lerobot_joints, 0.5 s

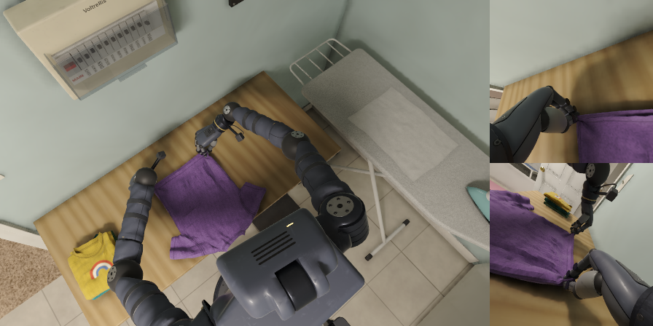R joints 56 23 -69 37 121 -64 -90, 612 -146 35, -4 25 -97, 17 96 24, 0, tips 16 38 125, 22 50 125, 8 50 127, -13 46 122, -27 49 110. L joints 52 16 -66 65 30 -77 72, 622 108 35, -22 -10 -97, -88 -41 24, 0, tips 16 -46 123, 23 -52 126, 7 -45 125, -13 -47 122, -28 -49 109. Torso joints 802. Base. Camera 80 71 1266, 30 -24 -92, -62 -79 0
{"right_j1.pos": 56.2, "right_j2.pos": 23.2, "right_j3.pos": -68.8, "right_j4.pos": 36.7, "right_j5.pos": 121.2, "right_j6.pos": -64.1, "right_j7.pos": -90.3, "right_grip.pos": 0, "right_thumb_x.pos": 16.3, "right_thumb_y.pos": 38.3, "right_thumb_z.pos": 124.9, "right_index_x.pos": 22.3, "right_index_y.pos": 49.6, "right_index_z.pos": 125.5, "right_middle_x.pos": 8.4, "right_middle_y.pos": 49.6, "right_middle_z.pos": 126.8, "right_ring_x.pos": -12.8, "right_ring_y.pos": 46.5, "right_ring_z.pos": 122.0, "right_little_x.pos": -27.1, "right_little_y.pos": 49.3, "right_little_z.pos": 109.6, "left_j1.pos": 52.3, "left_j2.pos": 15.7, "left_j3.pos": -65.8, "left_j4.pos": 64.9, "left_j5.pos": 30.5, "left_j6.pos": -76.6, "left_j7.pos": 72.1, "left_grip.pos": 0, "left_thumb_x.pos": 15.7, "left_thumb_y.pos": -46.2, "left_thumb_z.pos": 123.2, "left_index_x.pos": 23.3, "left_index_y.pos": -52.2, "left_index_z.pos": 126.1, "left_middle_x.pos": 6.6, "left_middle_y.pos": -45.4, "left_middle_z.pos": 125.1, "left_ring_x.pos": -12.9, "left_ring_y.pos": -46.7, "left_ring_z.pos": 121.7, "left_little_x.pos": -27.8, "left_little_y.pos": -49.0, "left_little_z.pos": 109.5, "t1.pos": 801.8, "forward.pos": 0.0, "left.pos": 0.0, "turn_left.pos": 0.0}

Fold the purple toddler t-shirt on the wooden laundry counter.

{"right_j1.pos": 58.2, "right_j2.pos": 18.8, "right_j3.pos": -70.0, "right_j4.pos": 28.8, "right_j5.pos": 118.8, "right_j6.pos": -65.5, "right_j7.pos": -93.9, "right_grip.pos": 0, "right_thumb_x.pos": 19.2, "right_thumb_y.pos": 73.2, "right_thumb_z.pos": 107.1, "right_index_x.pos": 18.2, "right_index_y.pos": 29.5, "right_index_z.pos": 115.7, "right_middle_x.pos": 4.7, "right_middle_y.pos": 37.5, "right_middle_z.pos": 120.0, "right_ring_x.pos": -12.7, "right_ring_y.pos": 47.3, "right_ring_z.pos": 122.0, "right_little_x.pos": -27.5, "right_little_y.pos": 49.7, "right_little_z.pos": 109.6, "left_j1.pos": 52.7, "left_j2.pos": 13.4, "left_j3.pos": -65.8, "left_j4.pos": 59.6, "left_j5.pos": 30.2, "left_j6.pos": -73.9, "left_j7.pos": 70.7, "left_grip.pos": 0, "left_thumb_x.pos": 19.2, "left_thumb_y.pos": -76.3, "left_thumb_z.pos": 106.2, "left_index_x.pos": 18.9, "left_index_y.pos": -32.4, "left_index_z.pos": 116.9, "left_middle_x.pos": 4.9, "left_middle_y.pos": -37.6, "left_middle_z.pos": 120.3, "left_ring_x.pos": -12.9, "left_ring_y.pos": -46.7, "left_ring_z.pos": 121.7, "left_little_x.pos": -27.8, "left_little_y.pos": -49.3, "left_little_z.pos": 109.4, "t1.pos": 801.8, "forward.pos": 0.1, "left.pos": 0.0, "turn_left.pos": 0.0}
